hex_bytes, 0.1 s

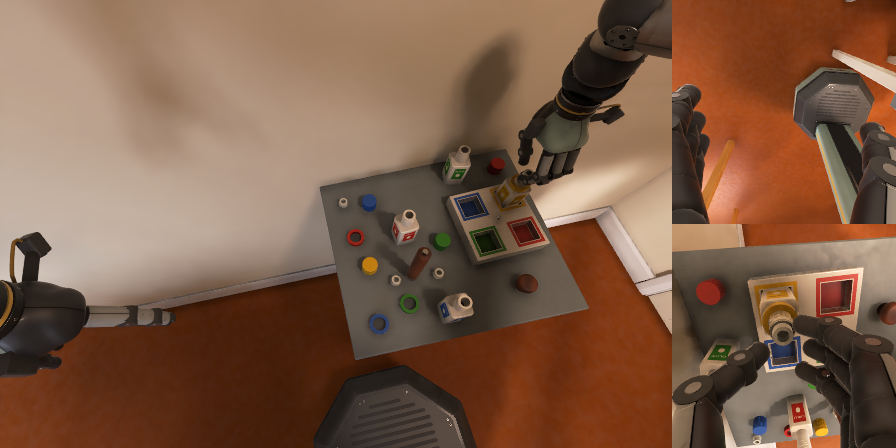R 350 547 360, 3 100 -8, 21 -8 -97, 28, tips 0 -21 144, 23 16 146, 0 24 147, -23 16 146. L -333 429 45, 0 100 0, 98 0 22, 126, tips 0 76 145, 23 -74 147, 0 -74 147, -23 -74 147. Base. Camera 707, -5 91 41, 100 6 0

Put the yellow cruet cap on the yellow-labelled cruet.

6DD8367D281481A6C7BEE80081380680080F8028007F18008008008007FB8017FE800800800000800800800800800800800800800800800800800800800
